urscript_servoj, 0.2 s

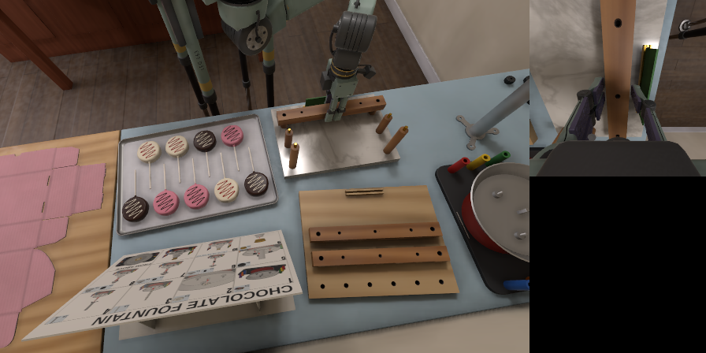R joints -92 99 71 138 -110 -96 64, 509 108 73, 0 0 -100, -92 39 0, 44. Torso joints 584. Base. Camera 832 -292 694, -36 18 -92, 52 85 -4
servoj([-1.5992, 1.7247, 1.2354, 2.4052, -1.9259, -1.6738, 1.1164])
rq_move(162)
set_torso([0.584])
set_base([0.000, 0.000, 0.0000])

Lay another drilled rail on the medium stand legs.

servoj([-1.5942, 1.7646, 1.1796, 2.3718, -1.9906, -1.6911, 1.1251])
